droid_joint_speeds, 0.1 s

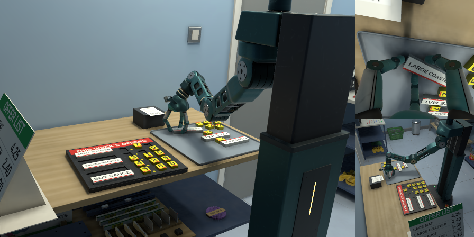R joints 16 47 63 41 -102 107, 618 -80 804, 0 0 -100, -37 -93 0, 52, tips 0 -34 153, 30 17 152, -29 17 153. Torso joints 548. Base. Camera -674 781 1377, 79 -52 -32, -54 -84 5

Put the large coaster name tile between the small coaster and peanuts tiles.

[0.00, 0.00, 0.00, 0.00, 0.00, 0.00, 0.77, 0.000, 0.050, 0.000, -0.050, -0.030, 0.000, 0.040, -0.020, 0.000, 0.000, 0.000, 0.000, 0.00]
